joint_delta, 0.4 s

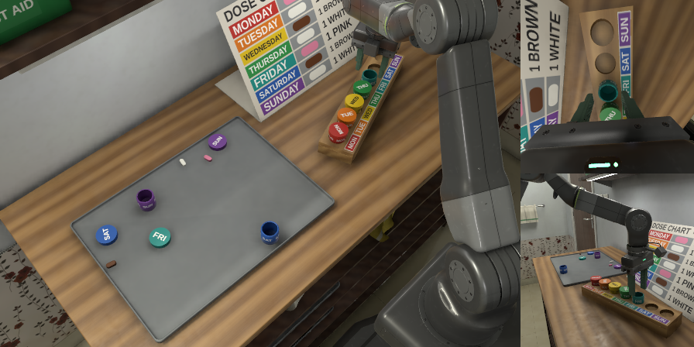R joints 26 52 59 0 68 -135, 596 -335 929, 1 0 -100, -95 -33 -1, 51. Torso joints 451. Base. Camera 45 540 1856, 44 -39 -81, -68 -74 -2

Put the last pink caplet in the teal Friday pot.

R438466531499502700500 B500500500
